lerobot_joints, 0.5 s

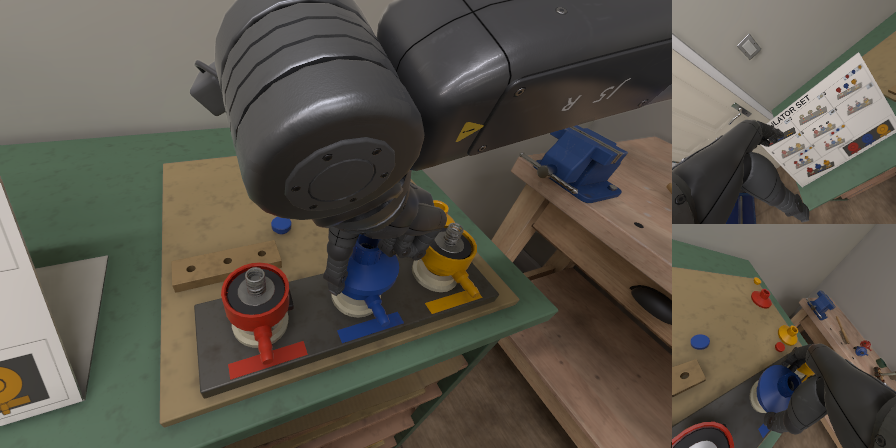R joints 151 30 -104 126 -70 109 -33, 385 -159 96, 0 0 -100, 47 -88 0, 68, tips 16 6 124, 24 89 125, 6 89 125, -10 43 55, -22 42 50. L joints 36 122 31 93 122 -99 19, 329 402 332, 0 0 -100, -100 0 0, 96, tips 15 12 123, 21 -106 124, 4 -106 125, -13 -107 122, -28 -104 102. Torso joints 129. Base. Head -22 30. Camera 204 -32 345, 66 -32 -68, -36 -93 9
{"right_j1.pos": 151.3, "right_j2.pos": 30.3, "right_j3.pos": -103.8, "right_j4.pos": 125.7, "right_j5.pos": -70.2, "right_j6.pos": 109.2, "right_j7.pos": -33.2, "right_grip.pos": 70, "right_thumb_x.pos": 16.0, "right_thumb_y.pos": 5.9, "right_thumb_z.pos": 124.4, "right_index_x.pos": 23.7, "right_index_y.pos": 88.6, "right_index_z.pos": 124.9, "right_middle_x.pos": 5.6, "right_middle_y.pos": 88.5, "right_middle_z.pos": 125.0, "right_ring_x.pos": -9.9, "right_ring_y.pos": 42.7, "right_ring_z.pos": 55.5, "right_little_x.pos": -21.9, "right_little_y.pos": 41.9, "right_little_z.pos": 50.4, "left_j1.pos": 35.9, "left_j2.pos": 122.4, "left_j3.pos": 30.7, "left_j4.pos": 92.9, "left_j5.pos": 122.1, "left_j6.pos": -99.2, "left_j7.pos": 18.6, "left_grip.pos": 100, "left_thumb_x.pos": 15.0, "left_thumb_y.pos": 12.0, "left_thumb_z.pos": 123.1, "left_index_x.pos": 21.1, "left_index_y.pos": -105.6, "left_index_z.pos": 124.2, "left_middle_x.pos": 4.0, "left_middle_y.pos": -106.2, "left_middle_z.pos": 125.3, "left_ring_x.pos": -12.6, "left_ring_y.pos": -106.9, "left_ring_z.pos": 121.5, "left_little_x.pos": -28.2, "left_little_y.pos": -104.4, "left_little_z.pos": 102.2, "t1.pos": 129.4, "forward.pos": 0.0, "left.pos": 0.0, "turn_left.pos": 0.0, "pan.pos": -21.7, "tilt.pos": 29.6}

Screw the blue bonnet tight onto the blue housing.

{"right_j1.pos": 153.0, "right_j2.pos": 22.5, "right_j3.pos": -115.7, "right_j4.pos": 110.1, "right_j5.pos": -48.9, "right_j6.pos": 111.5, "right_j7.pos": -1.1, "right_grip.pos": 55, "right_thumb_x.pos": 15.7, "right_thumb_y.pos": 25.8, "right_thumb_z.pos": 123.5, "right_index_x.pos": 22.6, "right_index_y.pos": 76.6, "right_index_z.pos": 125.2, "right_middle_x.pos": 6.0, "right_middle_y.pos": 76.8, "right_middle_z.pos": 124.0, "right_ring_x.pos": -10.0, "right_ring_y.pos": 42.9, "right_ring_z.pos": 55.2, "right_little_x.pos": -21.5, "right_little_y.pos": 41.9, "right_little_z.pos": 50.5, "left_j1.pos": 36.0, "left_j2.pos": 122.4, "left_j3.pos": 30.6, "left_j4.pos": 93.0, "left_j5.pos": 122.1, "left_j6.pos": -99.1, "left_j7.pos": 18.8, "left_grip.pos": 100, "left_thumb_x.pos": 15.0, "left_thumb_y.pos": 12.0, "left_thumb_z.pos": 123.1, "left_index_x.pos": 21.1, "left_index_y.pos": -105.6, "left_index_z.pos": 124.2, "left_middle_x.pos": 4.0, "left_middle_y.pos": -106.2, "left_middle_z.pos": 125.3, "left_ring_x.pos": -12.6, "left_ring_y.pos": -106.9, "left_ring_z.pos": 121.5, "left_little_x.pos": -28.2, "left_little_y.pos": -104.4, "left_little_z.pos": 102.2, "t1.pos": 129.9, "forward.pos": 0.0, "left.pos": 0.1, "turn_left.pos": 0.0, "pan.pos": -21.6, "tilt.pos": 29.6}
